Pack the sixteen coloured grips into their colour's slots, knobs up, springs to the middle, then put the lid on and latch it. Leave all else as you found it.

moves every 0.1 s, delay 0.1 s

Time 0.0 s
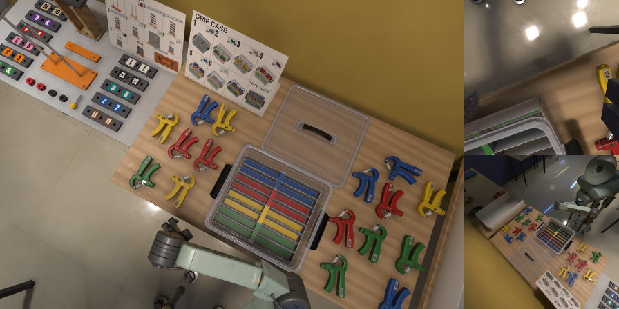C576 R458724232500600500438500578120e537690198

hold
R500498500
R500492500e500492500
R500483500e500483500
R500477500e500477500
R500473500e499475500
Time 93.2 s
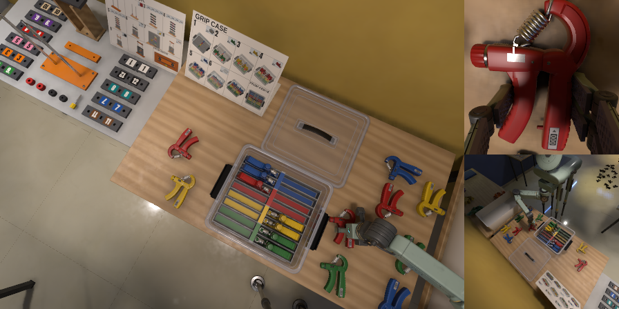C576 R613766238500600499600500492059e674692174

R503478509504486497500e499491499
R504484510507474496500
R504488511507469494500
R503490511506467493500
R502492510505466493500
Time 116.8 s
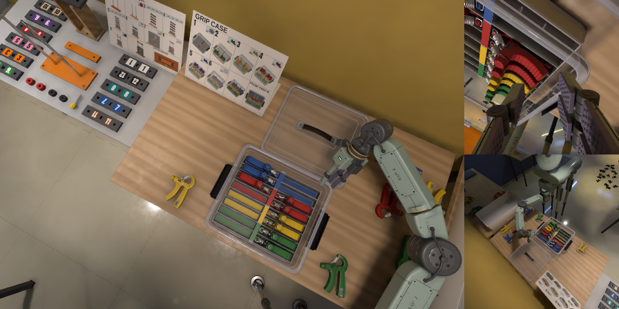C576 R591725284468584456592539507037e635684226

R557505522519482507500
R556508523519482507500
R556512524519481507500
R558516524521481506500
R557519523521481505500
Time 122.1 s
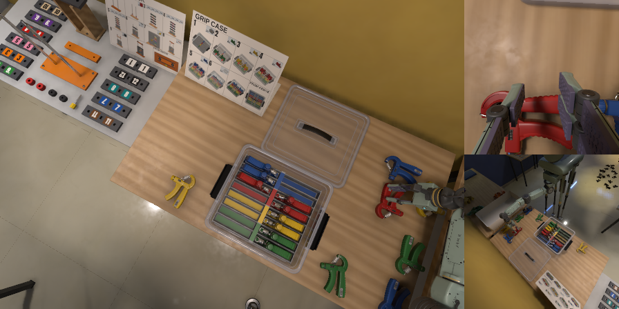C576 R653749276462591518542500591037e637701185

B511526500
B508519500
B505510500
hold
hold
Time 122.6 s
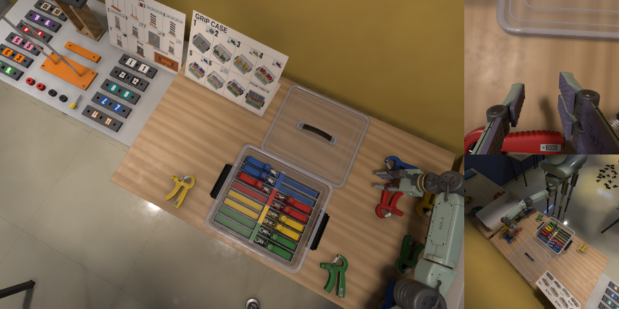C576 R646749285462591517542500591037e631701193

hold
hold
hold
hold
R509499495501500500500
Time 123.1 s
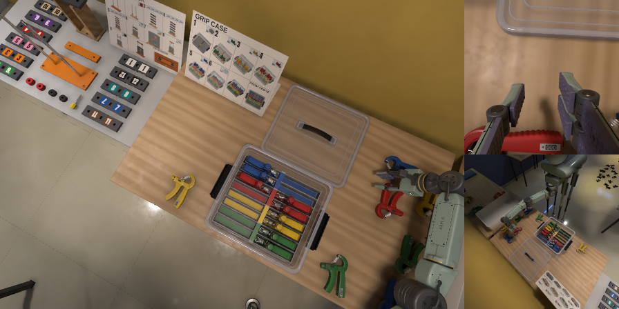C576 R646749285462591518542500591037e631701193

R519498489503501499500
R532499479506502498500
R539500471509502498500
R541502462508502499500
R536503456505501500500
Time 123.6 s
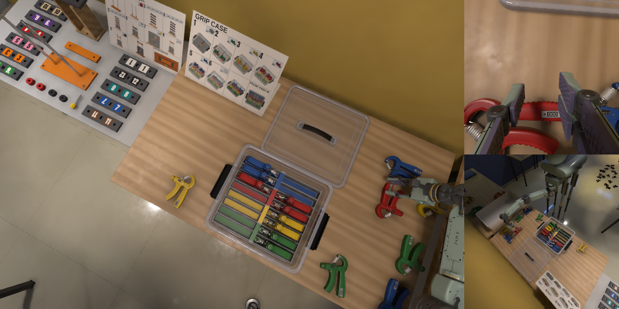C576 R660748275466590527544490589037e649703173

R532502453500500501500
R526499456495499502500
R517500466492498503500
R509503478491498503500
R504503489494498502500
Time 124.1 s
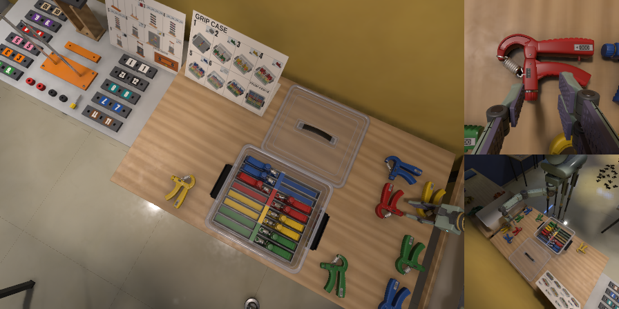C576 R674749254463590523544495590037e656703160

hold
hold
hold
hold
hold
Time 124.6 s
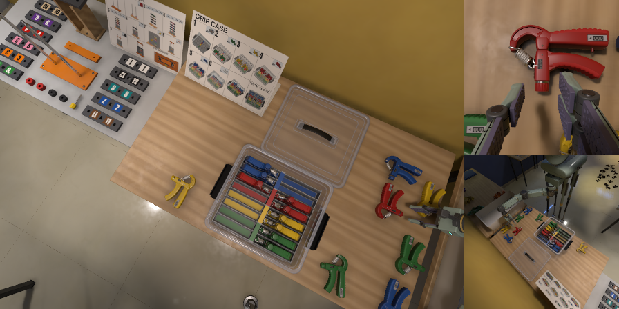C576 R675750252462590519543499590037e655703161

hold
R501501500
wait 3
R498510501
R495521502
R494529502
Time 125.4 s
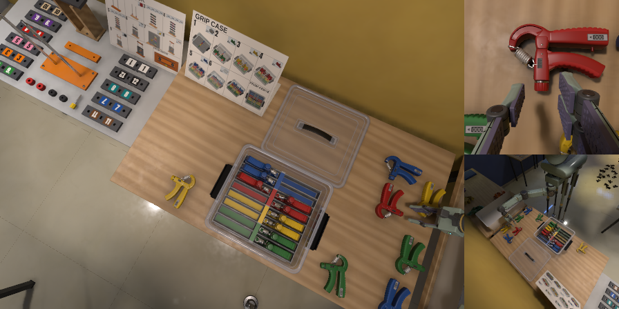C576 R674753252462591519543499590036e655705161

R494529503
R496523502
R497515502
R498507501
hold
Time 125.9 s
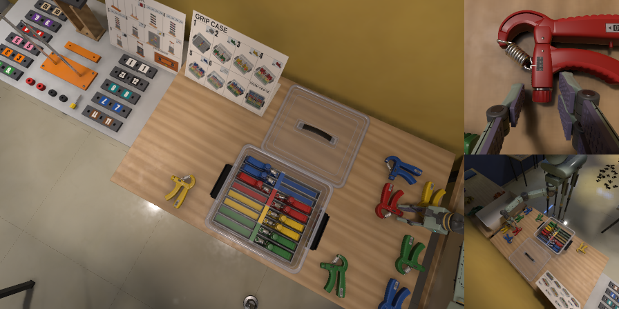C576 R672765253462590519543499590037e655711161

R500500500
R500500500500500500476
hold
R500500500
hold
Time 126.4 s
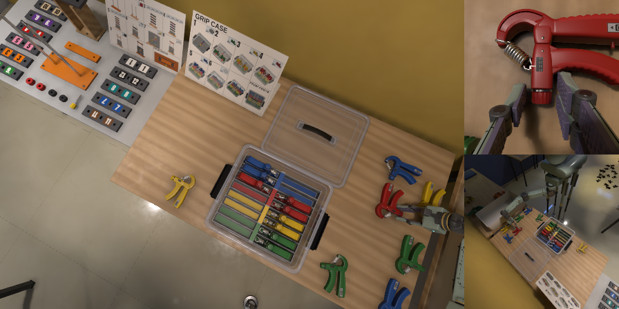C576 R672765254462590519543499590026e655711161

hold
hold
hold
hold
hold
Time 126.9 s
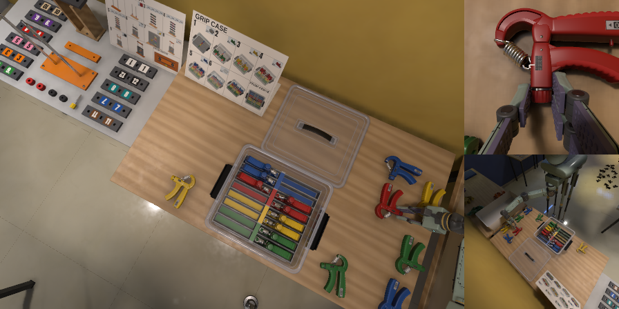C576 R672765254462590519543499590022e655711161

hold
R500488500
R499474501499500499500
R491458504498500498500
R481449508498499497500
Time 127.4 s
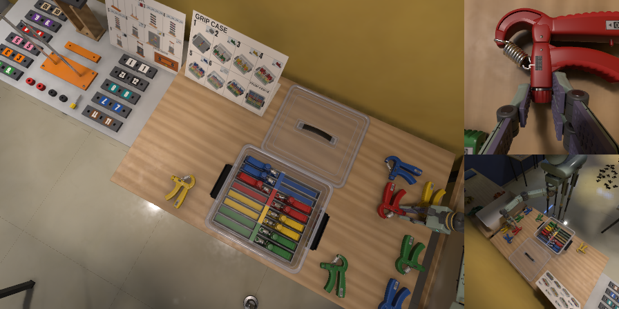C576 R671755254463591518543500590022e655705162

R469447513499496495500
R460454516500492494500
R452461519502489493500
R450466520503488493500
R448469521504488492500
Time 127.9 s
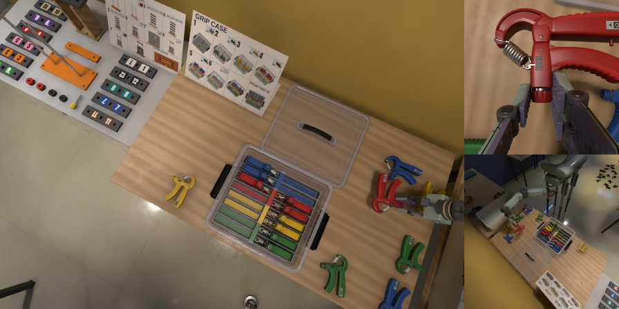C576 R649732263473595514529494596022e651691167

R447472521505487492500
R444475521506487492500
R445479520506487492500
R443480520506487491500
R443482519506487491500
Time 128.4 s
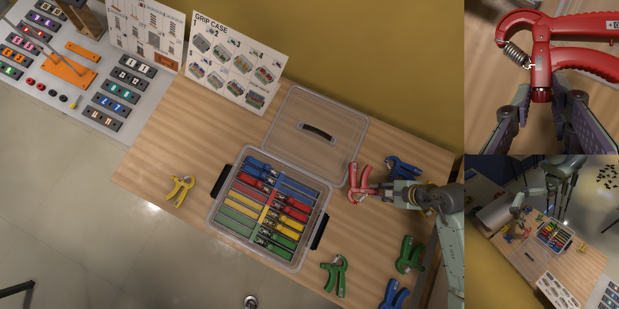C576 R620719274486597518504482598022e642682176

R441483519507487490500
R441485519507487490500
R440487518507487489500
R441488517508488489500
R440488517509488488500e468493524
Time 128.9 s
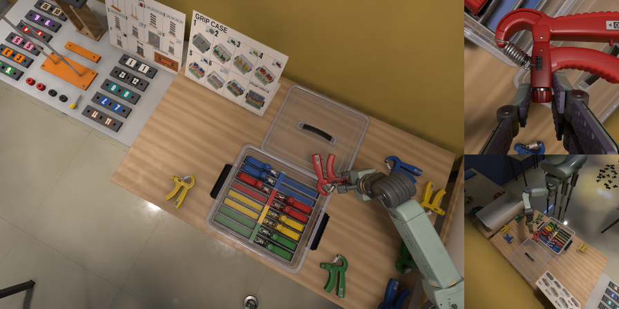C576 R588712284500596528476472593022e628674188

R439490516508487488500e465497525
R438492516508487487500e461499526
R439492516509488487500e459502525
R439494515509488486500e455500523
R440495514508489485500
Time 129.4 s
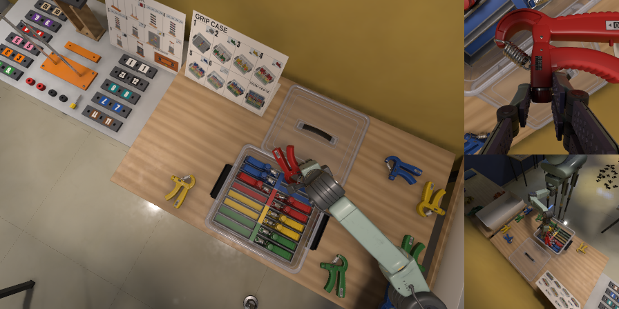C576 R555708292515589543449470580022e606673201

R440495514509489485500
R438496514509489484500
R439497513509489483500
R439498513510489482500
R440499513510489480500
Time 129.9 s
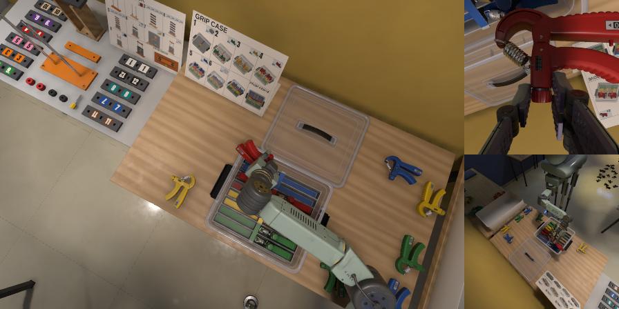C576 R522706299531573561426478563022e574671207

R441500512510490479500
R441501512511490478500
R447501511511491477500
R463502507508493481500
R477502504505495485500
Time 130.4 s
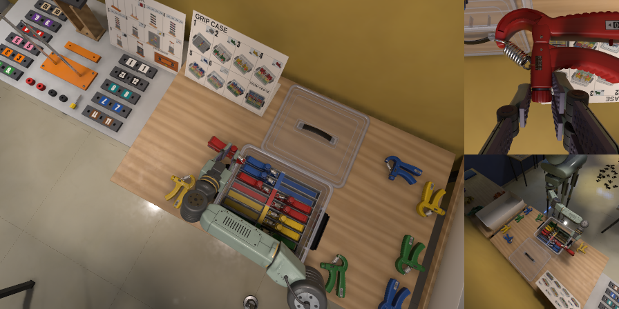C576 R494707305543547577413501549022e540680203

R492501503502497492500
hold
hold
hold
B500499500
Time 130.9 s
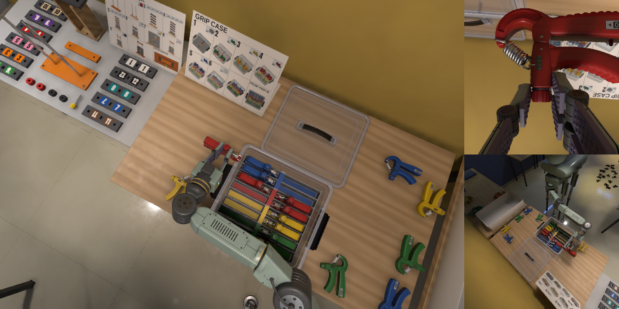C576 R492707305544543579412506546022e537681203

B498496500
B495489500
B491481500
B488473500
B485468500
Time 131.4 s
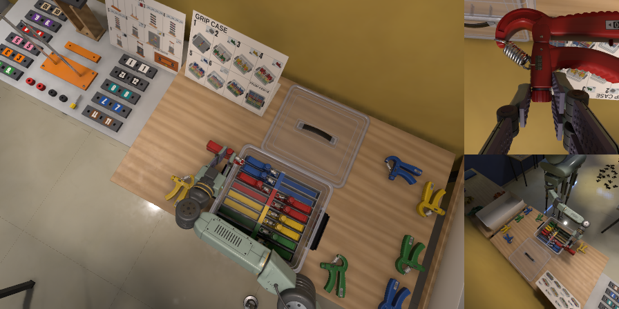C576 R497707299544543579412506546022e542681196

B483464500
B482462500
B482461500
B483461500
B484465500
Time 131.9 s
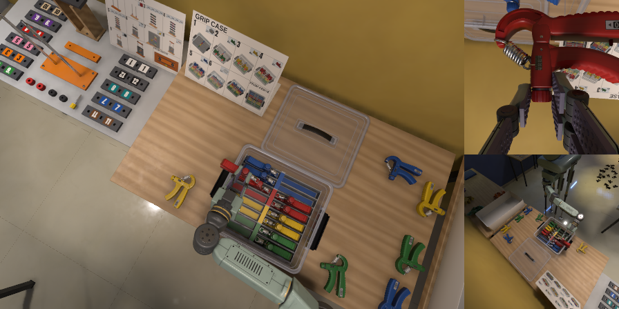C576 R511707281544543579412506546022e556681179

B486469500
R499501500500500499500 B488475500
B491482500
B495489500
hold
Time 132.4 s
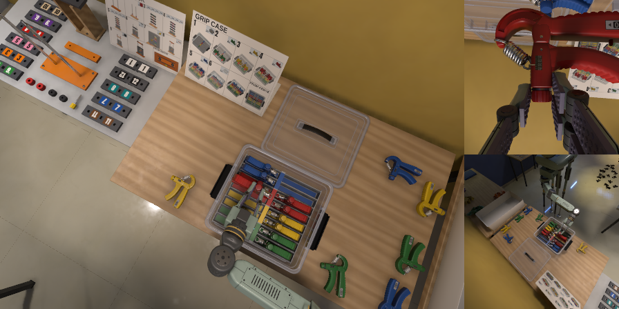C576 R519707270544542579412507546022e564681168

hold
hold
hold
hold
R500499500
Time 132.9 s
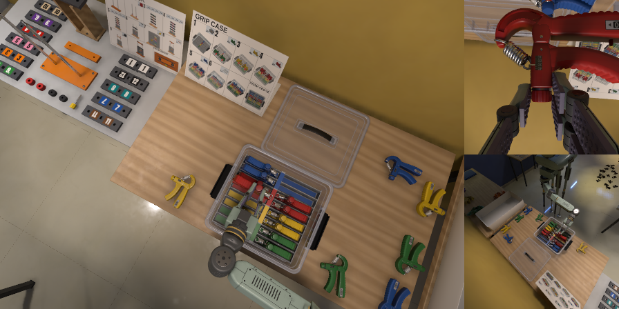C576 R519707271545542579412507546022e564682168

hold
hold
R500512500
R500526501
R501540502
R501545501
